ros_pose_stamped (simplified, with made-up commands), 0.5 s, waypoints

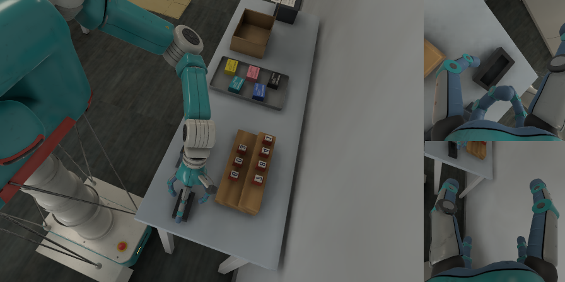R 462 -346 389, 45 66 -60, 85 -52 7, 126, tips 0 -73 123, 72 0 123, 0 72 123, -72 0 123. L 430 96 62, 7 -43 -90, 12 -89 43, 67, tips 0 98 106, 38 0 123, 0 17 79, -38 0 123. Base. Camera 514 -129 770, -11 51 -85, 93 36 10
right_pose: {position: {x: 0.4617, y: -0.3459, z: 0.3891}, orientation: {x: -0.773, y: -0.453, z: -0.401, w: 0.192}}
right_gripper: {position: 0.1261}
right_thumb: {thumb_x: 0.0000, thumb_y: -0.0725, thumb_z: 0.1232}
right_index: {index_x: 0.0724, index_y: 0.0000, index_z: 0.1233}
right_middle: {middle_x: 0.0000, middle_y: 0.0724, middle_z: 0.1233}
right_ring: {ring_x: -0.0724, ring_y: 0.0000, ring_z: 0.1233}
left_pose: {position: {x: 0.4300, y: 0.0961, z: 0.0617}, orientation: {x: 0.973, y: 0.066, z: 0.022, w: 0.220}}
left_gripper: {position: 0.0672}
left_thumb: {thumb_x: 0.0000, thumb_y: 0.0977, thumb_z: 0.1055}
left_index: {index_x: 0.0381, index_y: 0.0000, index_z: 0.1229}
left_middle: {middle_x: 0.0000, middle_y: 0.0171, middle_z: 0.0791}
left_ring: {ring_x: -0.0382, ring_y: 0.0000, ring_z: 0.1235}
base: {forward: 0.0000, left: 0.0000, turn_left: 0.000}

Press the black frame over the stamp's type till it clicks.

left_pose: {position: {x: 0.4240, y: 0.0845, z: 0.0216}, orientation: {x: 0.974, y: 0.058, z: 0.019, w: 0.220}}
left_gripper: {position: 0.0668}
left_thumb: {thumb_x: 0.0000, thumb_y: 0.0986, thumb_z: 0.1052}
left_index: {index_x: 0.0382, index_y: 0.0000, index_z: 0.1228}
left_middle: {middle_x: 0.0000, middle_y: 0.0172, middle_z: 0.0789}
left_ring: {ring_x: -0.0381, ring_y: 0.0000, ring_z: 0.1235}
base: {forward: -0.0002, left: 0.0000, turn_left: 0.000}
